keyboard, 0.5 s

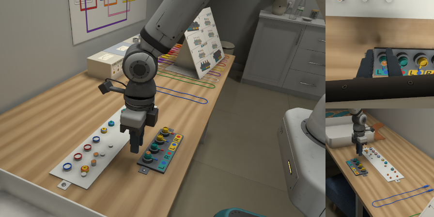R -28 407 475, 0 100 0, 26 0 97, 21. Base. Camera 464, 5 52 85, 100 -10 0

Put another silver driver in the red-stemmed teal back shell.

> a92 f5 w3 q19
